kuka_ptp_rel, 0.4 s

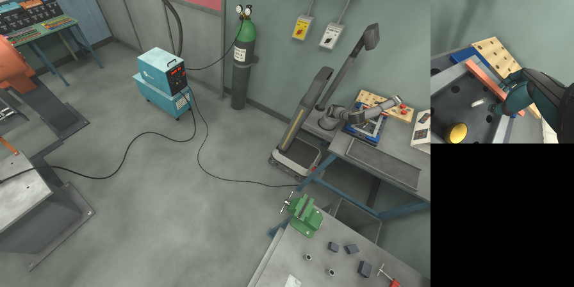R joints 66 56 118 122 -30 59 -30, 309 199 259, 0 0 -100, -1 100 0, 40, tips 13 13 105, 18 66 105, 3 66 106. Torso joints 391. Base. Camera -41 -1404 1325, -36 43 -83, 78 63 -2

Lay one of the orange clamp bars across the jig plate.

PTP_REL {A1 0.19, A2 0.16, A3 0.06, A4 -0.06, A5 0.00, A6 0.25, A7 -0.16}
GRIP(39.7)
